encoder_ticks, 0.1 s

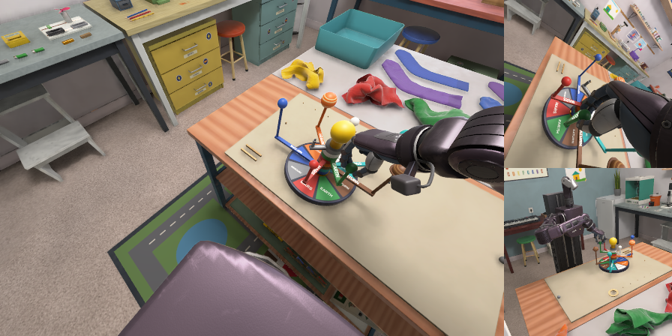R joints 90 42 -79 130 77 -66 33, 396 -1 180, 0 0 -100, 53 85 0, 16, tips 13 25 105, 20 52 105, 5 54 105, -9 35 47, -18 36 43. Torso joints 557. Base. Camera 106 39 508, 43 32 -85, 59 -80 0
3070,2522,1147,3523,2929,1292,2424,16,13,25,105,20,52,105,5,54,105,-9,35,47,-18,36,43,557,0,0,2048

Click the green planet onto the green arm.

3063,2523,1144,3525,2920,1295,2425,1,15,41,99,18,43,103,5,45,102,-9,36,47,-18,36,43,557,0,0,2048
